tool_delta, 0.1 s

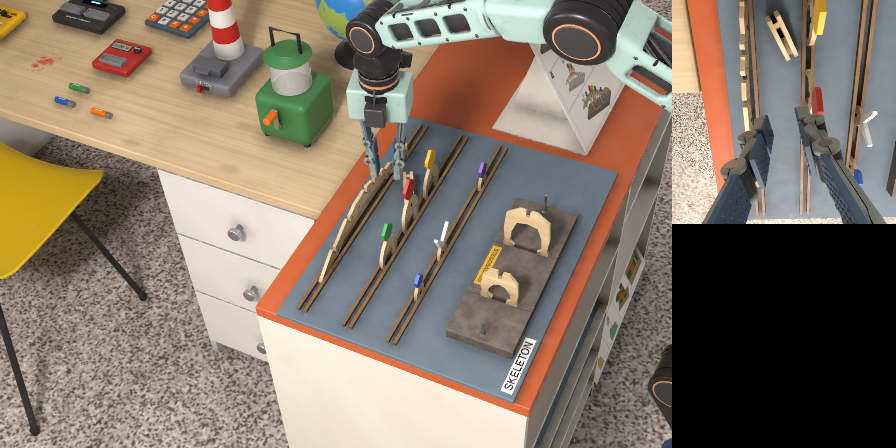R -16 1127 1183, 1 100 0, 97 -1 -23, 26. Base. Camera 1277, -7 73 68, 100 9 0

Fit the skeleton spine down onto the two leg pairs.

R518475522501500517500 B500500500
